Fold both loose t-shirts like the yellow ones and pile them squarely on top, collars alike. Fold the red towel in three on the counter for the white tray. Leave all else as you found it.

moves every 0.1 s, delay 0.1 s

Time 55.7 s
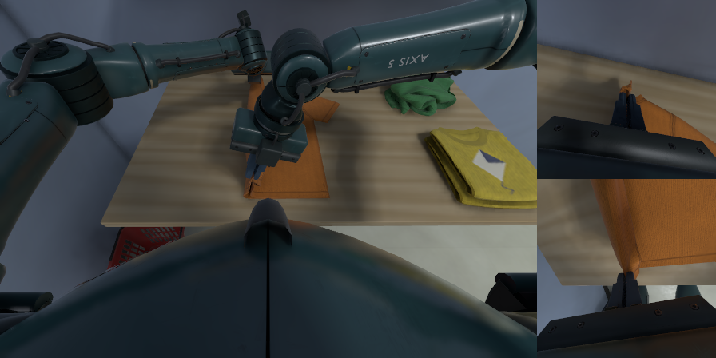C556 R492583309470595500595530501003e582519309 L489582406500561580600500500004e433538313 E500555

B500469500
B500466499
B500464499
B500464500
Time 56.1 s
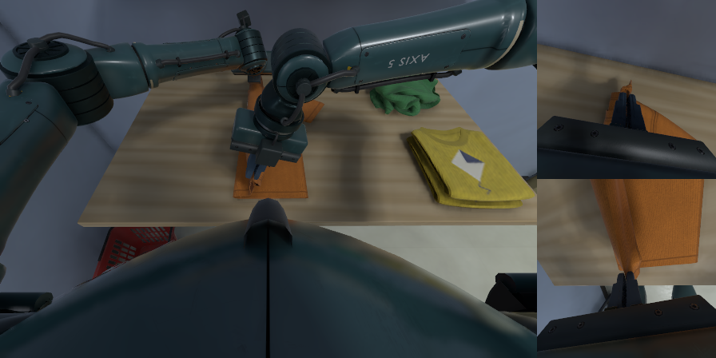C556 R492583309470595500595530501003e583519309 L489582406500561580600500500004e433538313 E500555

B500464500
B500464500
B500466500
B500469500
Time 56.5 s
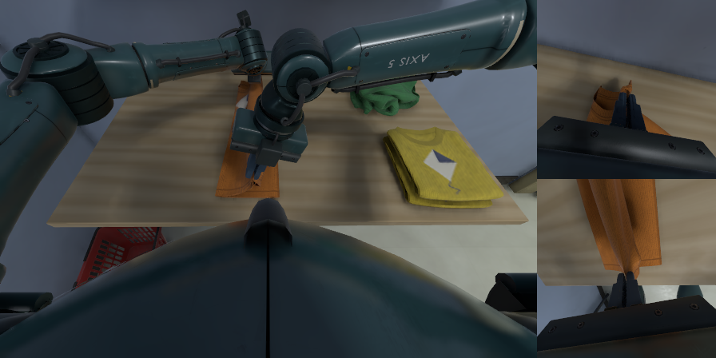C556 R492583309470595500595530500003e583519309 L489582406500561580600500500004e433538313 E500555

B500472500
B500476500
B500480499
B500486499
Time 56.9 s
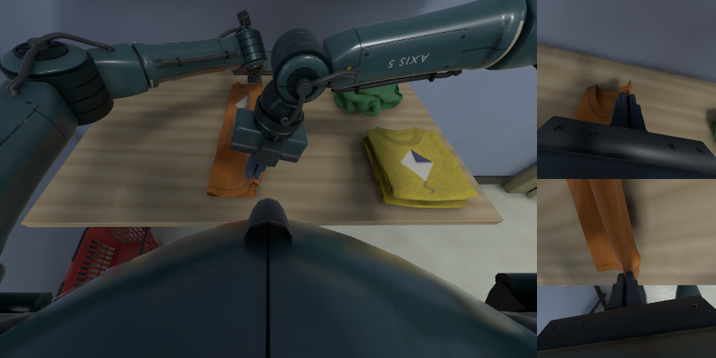C556 R492583309469595500595531501003e582519309 L489582406500561580600500500004e433538313 E500555

B500491500
hold
hold
hold
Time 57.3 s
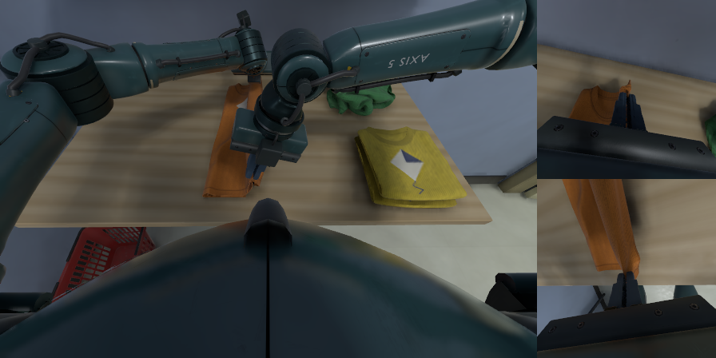C556 R492583309469595500595531501003e582519309 L489582406500561580600500500004e433538313 E500555

hold
hold
hold
R502501500500500502500 L502501500
R504502500500500504500 L504502500500500501500
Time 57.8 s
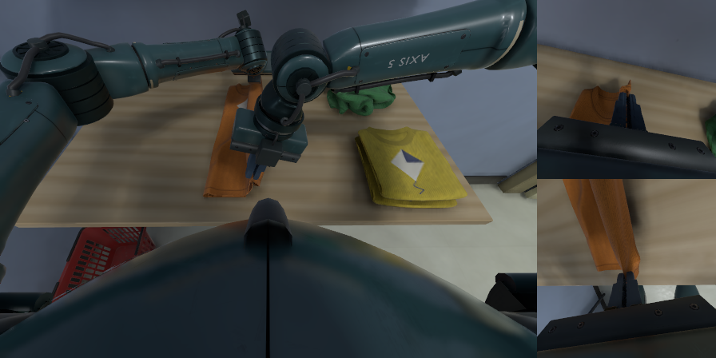C556 R492583309470595500595530501003e582519309 L489582406500561580600500500004e433538313 E500555

R507504500500500506500 L506504500
R508506500500500508500 L507505500499499501500
R509508500500500510500 L509507500499499502500
R510509500500500510500 L510508500498499502500
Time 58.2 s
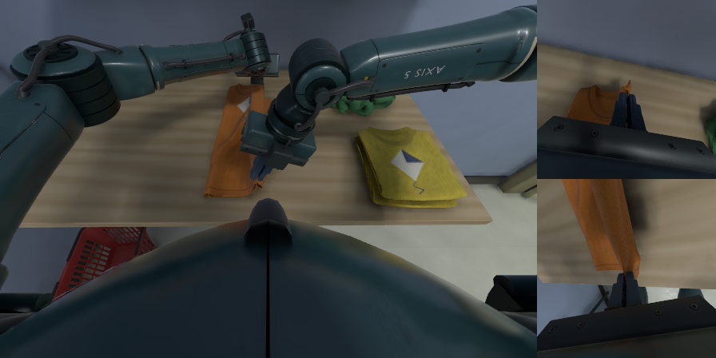C556 R494584309462592500592538501003e589523307 L492583406499561579600501500004e436539313 E500555

R510510500500500510500 L510509500
R509510500500500509500 L508510500498500501500
R508511500500500509500 L508512500497500501500
R507512500500500508500 L507512501497500501500
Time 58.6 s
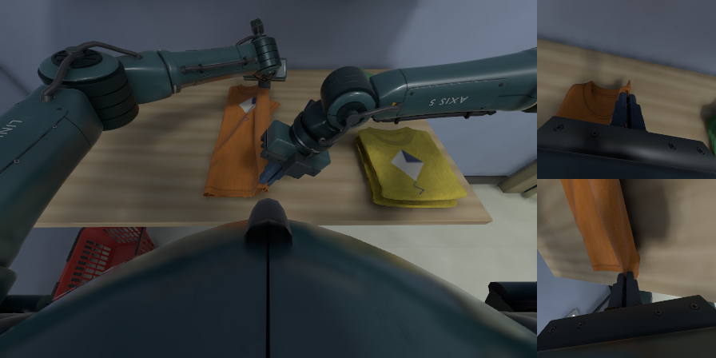C556 R498588309449586500586551500003e600530302 L495587406497563577600504501004e442541314 E500555

R507512500500500506500 L507511500497500501500
R506511500500500505500 L505510500497500501500
R503508500500500504500 L503508500
R502506499500500503500 L503506500498500500500
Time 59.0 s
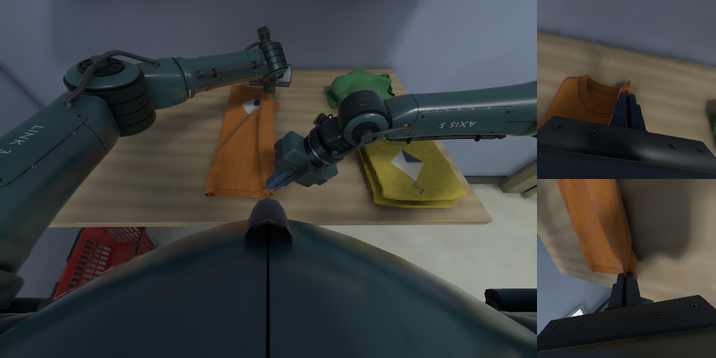C556 R501593310440580500580560500003e606536297 L498592406496567574600505501004e447543313 E500555

R501503500 L501503500
hold
hold
hold
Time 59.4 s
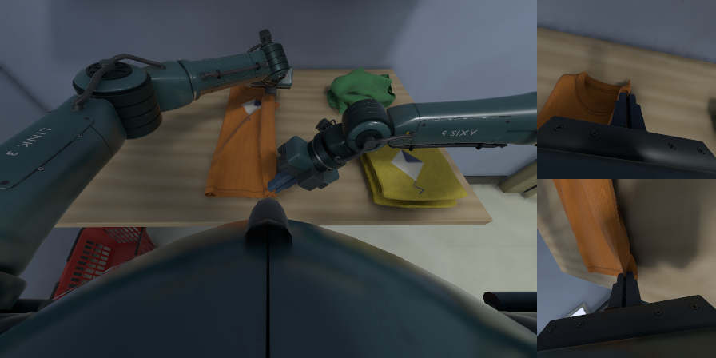C556 R501595309438579500579562500003e608538296 L499593406496568573600505501004e449544313 E500555

R503499500500500498500 L500500501
R507498500500500496500 L501500501500500499500
R511498499500500495500 L502500500500500497500
R514497499500500493500 L502499500500500497500
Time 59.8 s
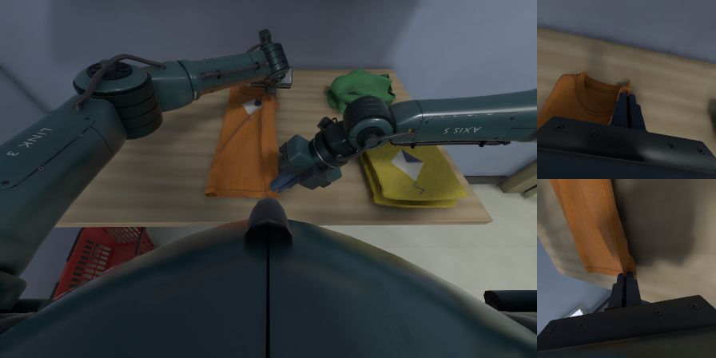C556 R503594309441581500581559500003e608537296 L499593406497568573600504501004e449544313 E500555

R512498500500500490500 L501499501500500497500
R507499500500500489510e491484508 L500500501500500497510
R503500500500500489506 L499501500500500497507
R501501500500500489513 L499501500500500497517
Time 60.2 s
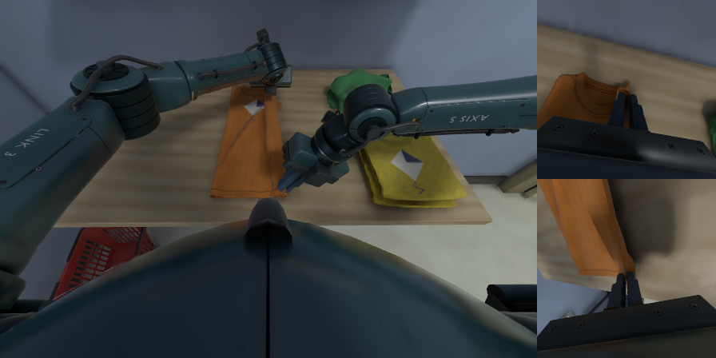C556 R508594309453588500588547501009e607532297 L499593406500568573600500501013e448544313 E500555

R500502500500500489500 L499501500
R499502500500500489518 L499502500500500498523
R499502500500500489500 L499502499500500498500
R500503500500500489510 L499502500500500497513
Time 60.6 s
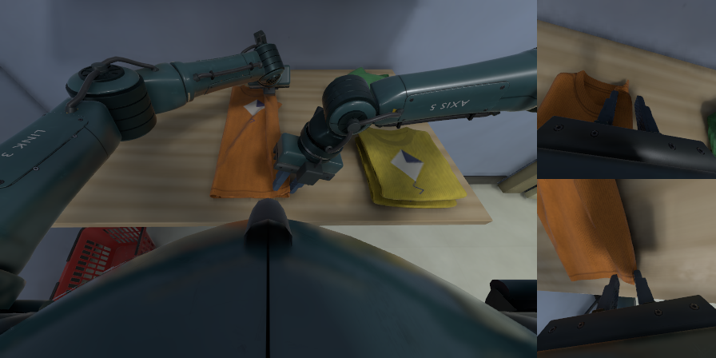C556 R508594309468595500595532501027e599528302 L499594406502568573600496501035e446545313 E500555

R500503500500500488500 L499503500500500496500
R500503500500500488506 L500503498500500496505
R501504500500500489500 L501503497500500495500
R502503501500500490500 L502502498500500495500
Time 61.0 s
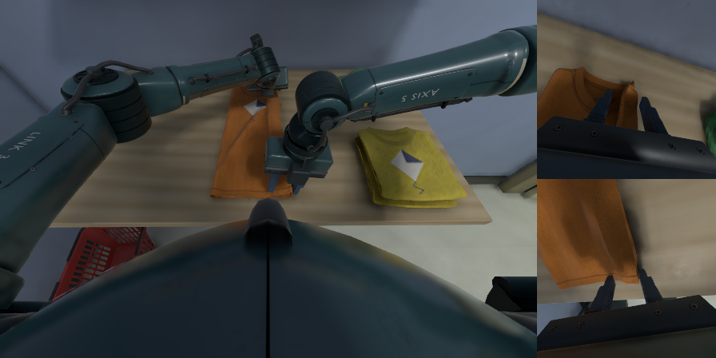C556 R508596309485599500599515501041e590524307 L499595406506568573600491501048e443546313 E500555

R503502501500500492500 L504502498500500495500
R506501501500500494500 L508501497500500496500e500498500
R510501502500500495500 L512500496500500497500
R513501503500500496500 L517499496500500497500
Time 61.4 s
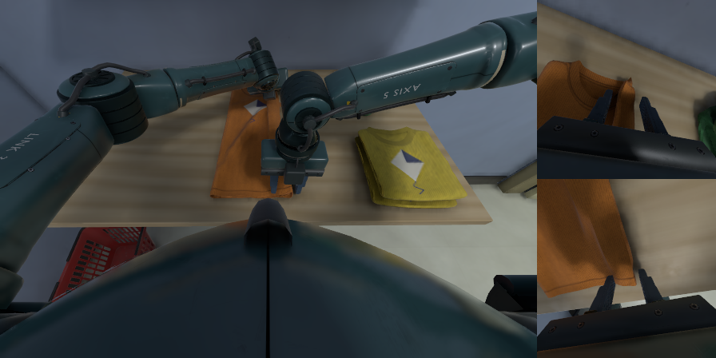C556 R510597310496600500600504501041e584522309 L501596405510567573599484501048e442546313 E500555

R515500503500500497500 L518500495500500497500
R515500504 L518500495500500497500
R513500504 L518500495500500496500
R512500504 L518500495500500496500
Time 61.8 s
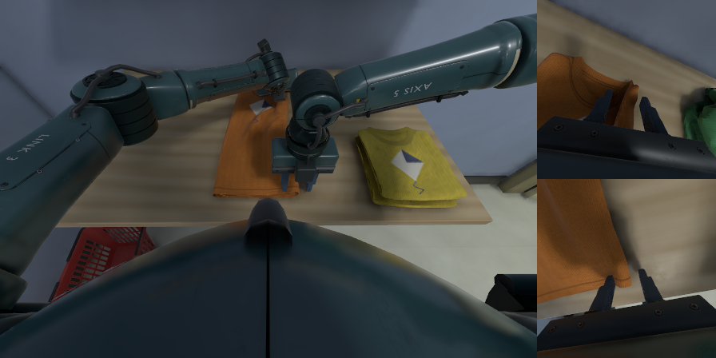C556 R516597311500600500600500501041e587521308 L509596403513567573598479501048e446547313 E500555

R512499504 L517499494500500496500
R511498505e508496495 L516498493500500496500
R509497505 L511498492500500497500
R507496505 L506497492500501498500
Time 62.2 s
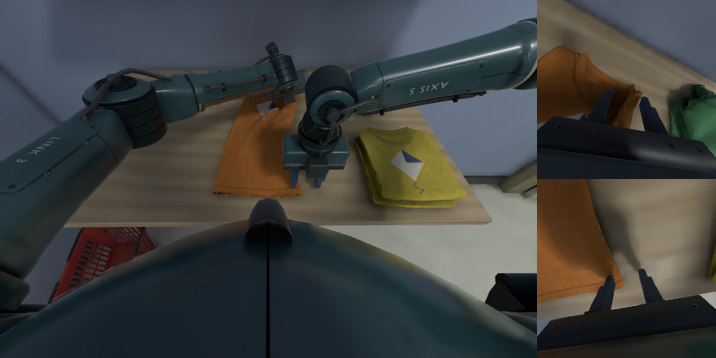C556 R521596313500600500600500501041e592521305 L516595400517566573596474501048e449548312 E500555

R506494504 L502495492
R506492504 L500493491499500500500
R505489504 L500490490
R504487503 L500488490498500501500
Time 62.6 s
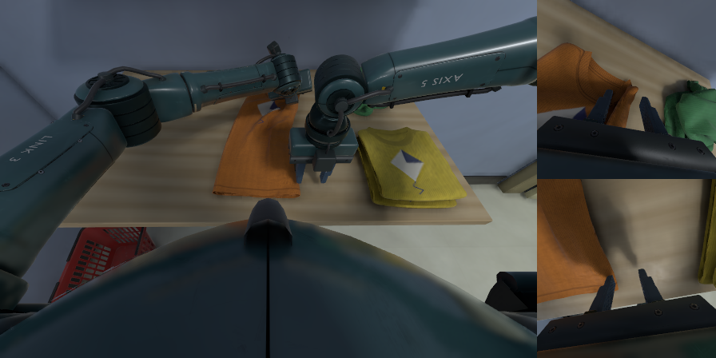C556 R523594315500600500600500501041e595520304 L517593396518566573596473501048e446548313 E500555

R503486502 L499488491498501502500e495489502
R502487502 L499489492e495489502
R501490502 L499491494499500502500
R501493501 L499494495
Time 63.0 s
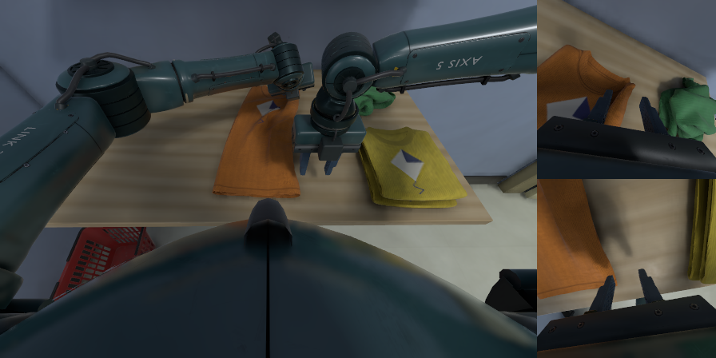C556 R524588316500600500600500501041e596517302 L517588392517568571597475501048e444543313 E500555

R501496501 L500496497
hold
hold
hold
R500499501500502500500 L497500499499502502500
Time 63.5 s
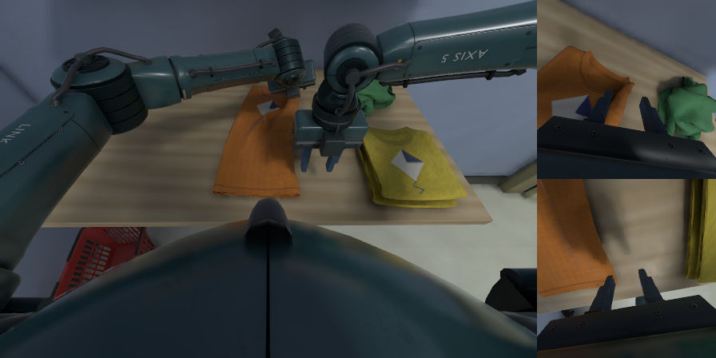C556 R525586316500600500600500501041e597516301 L516586391516568571597476501048e443542314 E500555

R501498503500505500500 L494498496499505504500
R502497506500508501500 L489496494499507505500
R502497508500510502500 L487496491498510506500
R503496509500513503500 L483495490497512508500
